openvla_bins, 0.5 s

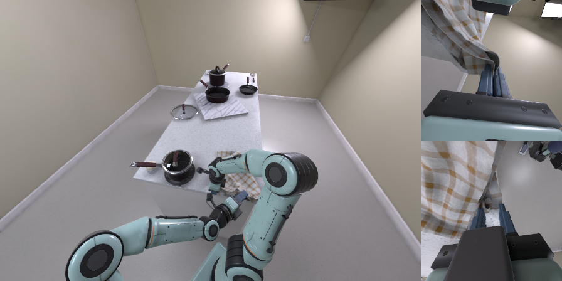R 20 259 747, -5 67 74, -24 71 -66, 30. L 148 243 628, 72 -26 64, 25 -77 -59, 7. Camera 1623, 0 -72 -69

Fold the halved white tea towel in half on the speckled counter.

128 109 111 128 128 128 102 128 128 128 128 128 128 15
